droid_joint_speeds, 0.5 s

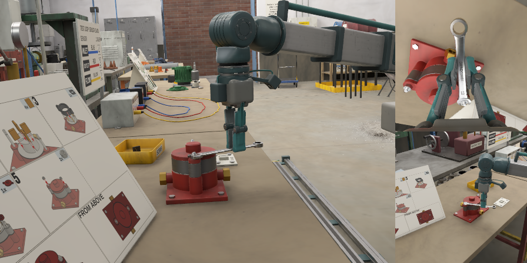R joints -30 98 151 151 -1 -98 8, 703 378 97, 1 -1 -100, -38 92 -1, 12. Torso joints 522. Base. Camera 828 1253 302, -5 -98 -20, -100 7 -5

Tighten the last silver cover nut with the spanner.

[-0.09, 0.00, 0.016, 0.016, -0.01, 0.00, 0.82, 1.00, 0.000, 0.000, 0.000, 0.000]
